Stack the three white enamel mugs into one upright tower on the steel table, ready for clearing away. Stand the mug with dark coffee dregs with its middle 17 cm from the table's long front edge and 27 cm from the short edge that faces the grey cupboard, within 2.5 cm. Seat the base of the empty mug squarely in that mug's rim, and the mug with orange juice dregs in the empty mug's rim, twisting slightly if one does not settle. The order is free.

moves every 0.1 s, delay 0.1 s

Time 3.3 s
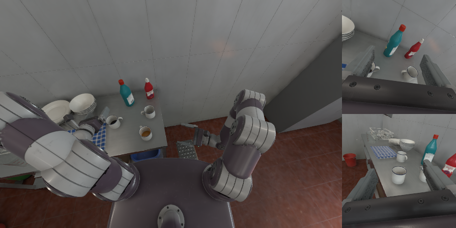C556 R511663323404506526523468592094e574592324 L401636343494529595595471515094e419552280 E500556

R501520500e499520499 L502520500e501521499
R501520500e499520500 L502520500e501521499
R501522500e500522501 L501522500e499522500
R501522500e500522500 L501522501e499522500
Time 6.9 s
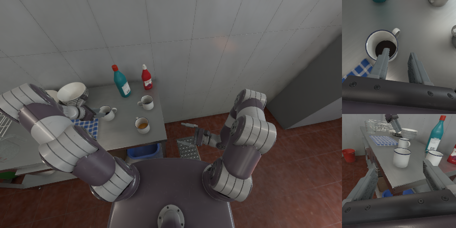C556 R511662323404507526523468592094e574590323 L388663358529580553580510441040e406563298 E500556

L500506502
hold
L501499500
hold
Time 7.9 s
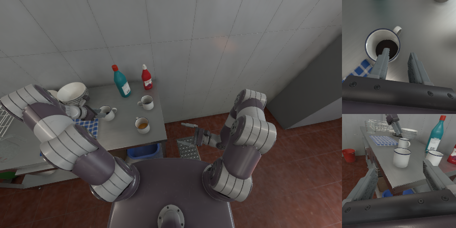C556 R511662323404507526523468592094e574591323 L387665359529580552580510441040e405566300 E500556

hold
L502507504
L504514509
L506521514
L507525516501500500500
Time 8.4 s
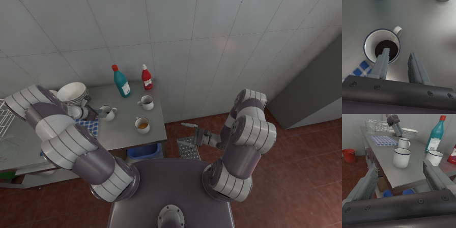C556 R511662323404507526523468592094e574591323 L388668361529580552580510440040e405568302 E500556

L506522513
L506516509
L504510505
L503506503
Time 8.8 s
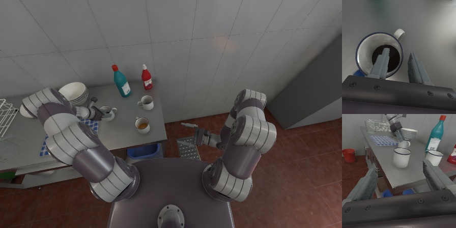C556 R511662323404507526523468592094e574591323 L390678367529580553580510440040e404576307 E500556

hold
L501500500
hold
L501499500500500500460
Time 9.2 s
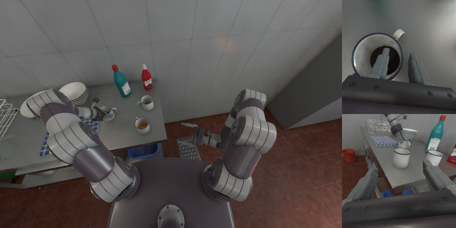C556 R511662323404507526523468592094e574591323 L391679368529580553580511441040e404578308 E500556

hold
hold
hold
hold
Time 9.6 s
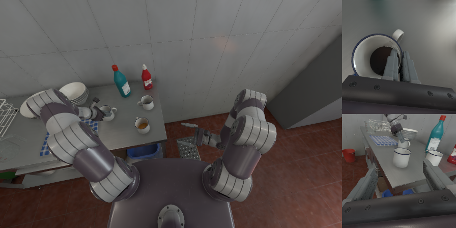C556 R511662323404507526523468592094e574591323 L391679368529580553580510441011e404578308 E500556

hold
hold
hold
L502495499
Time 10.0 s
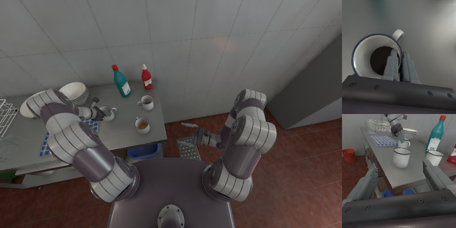C556 R511662323404507526523468592094e574591323 L391679368529580553580510441011e404578308 E500556

L506491497
L514486494
L522483489500501500500
L533482483500502500500
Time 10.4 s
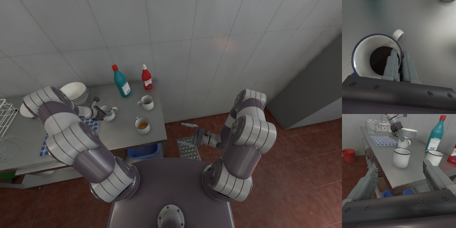C556 R511662323404507526523468592094e575591323 L395675366529580553580511441011e406574307 E500556

L542483479500503500500
L546485478500503500500
L546488478
L542492480500502499500
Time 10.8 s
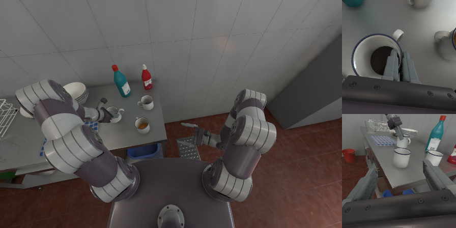C556 R511662323404506526523468592094e574591323 L412669358530580552578511438011e415563302 E500556

L536495482500502499500
L525498487
L516501493
L508501497
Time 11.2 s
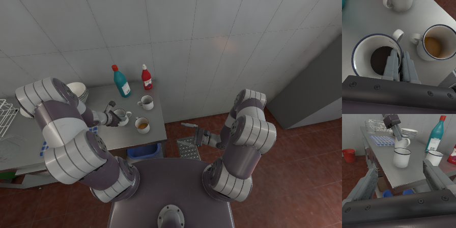C556 R511662323404506526523468592094e574591323 L425667351531580551577511437011e424558298 E500556

hold
hold
L500503500
L500508500
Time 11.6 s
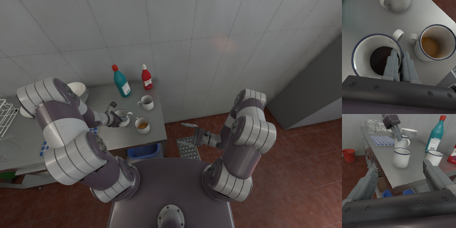C556 R511662323404507526523468592094e574591323 L426668351531580551577510437011e425558298 E500556

L498512500500500501500
L497515499499500501500
L498516499
L499514500
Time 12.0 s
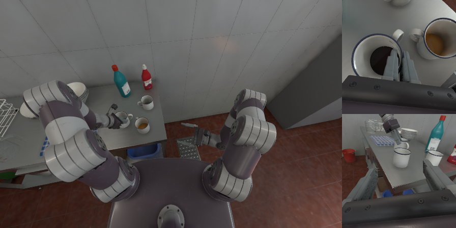C556 R511662323404507526523468592094e574591323 L425674350531580550577510437011e422562300 E500556

L500511500500500501500e498511502
L501509499
L501506499
L501503500
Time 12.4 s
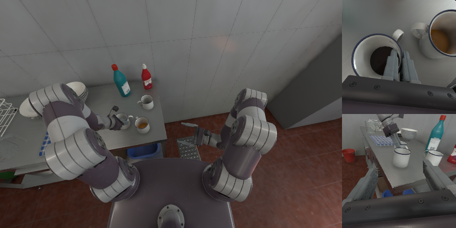C556 R511661323404507526523468592094e574589323 L424678350531581550577510437011e421566302 E500556

L501501500
hold
hold
L501501500499500500529
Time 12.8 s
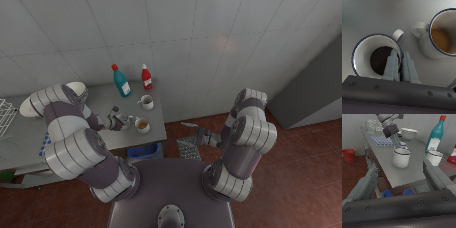C556 R511661323404507526523468592094e574589323 L424678350531581551577510437011e421567302 E500556

hold
Le502504496
R501500500
hold
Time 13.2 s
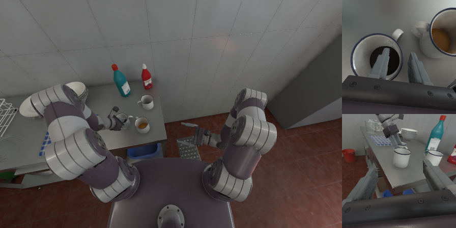C556 R511661323404507526523468592094e574589323 L424679350531581550577510437040e421567302 E500556

L501500500
hold
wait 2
L501494499
L502488500
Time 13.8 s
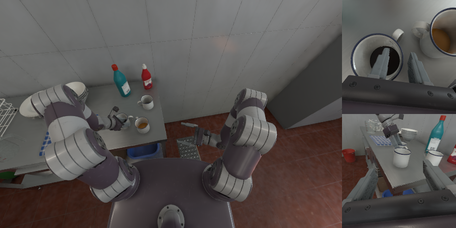C556 R511661323404507526523468592094e574589323 L424679350531581550577510437040e421567302 E500556

L507480505
L514474513
L523473523
L532476532501501499500
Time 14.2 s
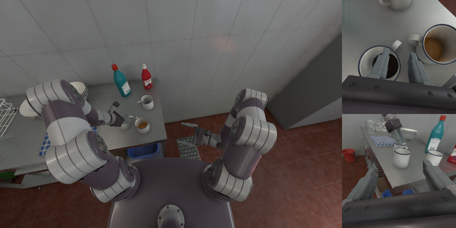C556 R511661323404507526523468592094e574589323 L428670354531581550577510437040e425561300 E500556

L536482538
L537488540
L538492541502501499500
L538496541
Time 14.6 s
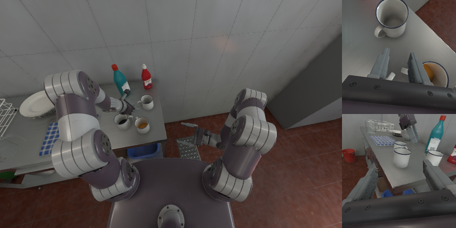C556 R511661323404507526523468592094e574589323 L443663371531580550576510436040e436557305 E500556

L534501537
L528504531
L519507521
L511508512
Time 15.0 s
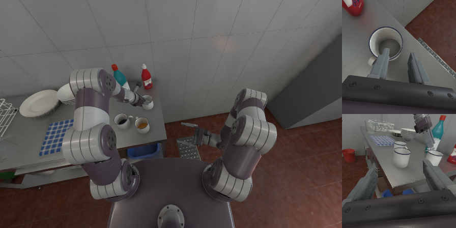C556 R511661323404507526523468592094e574589323 L456664385532580551576510436040e443561314 E500556

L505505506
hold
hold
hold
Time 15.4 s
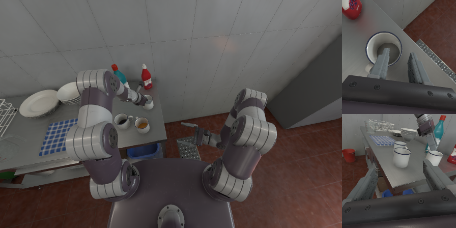C556 R511661323404507526523468592094e574589323 L458666388532580551576511436040e445564317 E500556

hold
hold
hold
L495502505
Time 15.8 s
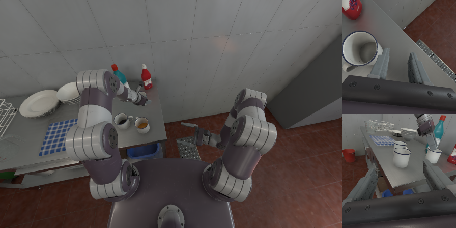C556 R511661323404507526523468592094e574589323 L458666388532579551576511436040e445564317 E500556

L488504511501500499500
L480507518
L476509523
L483514521501500500500
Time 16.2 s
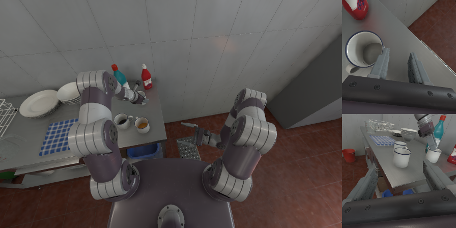C556 R511661323404507526523468592094e574589323 L451668393533579552576510436040e441568320 E500556

L494518518
L502518513
L505515509
L504510505
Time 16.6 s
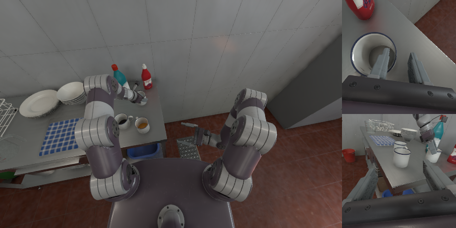C556 R511661323404507526523468592094e574589323 L448676400534578552576510436040e438576326 E500556

L503506503
L502503501
hold
hold
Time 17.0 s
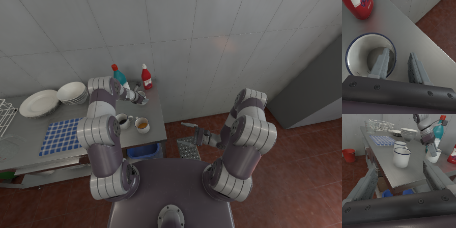C556 R511661323404507526523468592094e574589323 L449678402533578552576511436040e439580328 E500556

L501499500500500500460
hold
hold
hold
